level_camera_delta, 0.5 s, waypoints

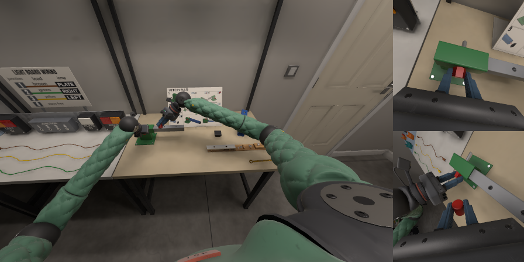R -217 497 620, -69 70 -18, 41 59 70, 24. L -340 577 634, -3 80 61, 100 -1 6, 29. Camera 677, 0 66 75, 100 0 0

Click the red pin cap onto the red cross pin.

R428528613436529468476 L500500500500500500490
